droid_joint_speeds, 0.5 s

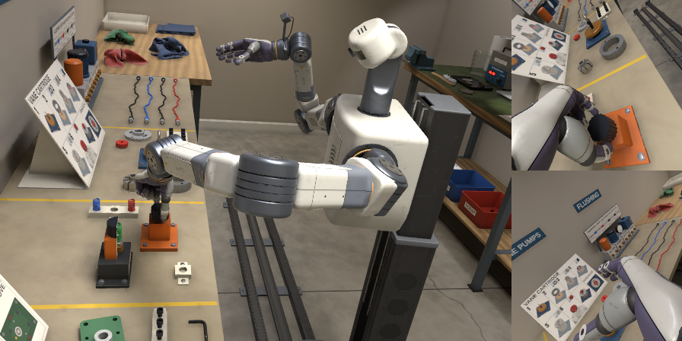R joints 16 64 42 141 -119 91 -73, 427 -377 368, 80 49 -35, 54 -84 5, 96, tips 15 -12 123, 21 106 124, 4 106 125, -13 107 122, -28 104 102. L joints 112 43 -118 103 115 -39 -18, 541 101 91, 0 0 -100, -41 91 0, 33, tips 16 -13 124, 15 -79 126, 7 -43 74, -10 -40 66, -21 -39 60. Torso joints 633. Base. Camera 362 1142 724, -4 -90 -44, -99 -1 11

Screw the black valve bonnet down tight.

[0.00, 0.01, -0.01, 0.00, 0.00, 0.00, 0.01, 0.00, 0.000, 0.000, 0.000, 0.000, 0.000, 0.000, 0.000, 0.000, 0.000, 0.000, 0.000, 0.000, 0.000, 0.000, 0.000, 0.29, -0.14, -0.28, 0.35, -1.28, -0.04, 2.28, 0.66, 0.000, 0.000, 0.000, 0.000, 0.000, 0.000, 0.000, 0.000, 0.000, 0.000, 0.000, 0.000, 0.000, 0.000, 0.000, -0.001, 0.000, 0.000, 0.000]
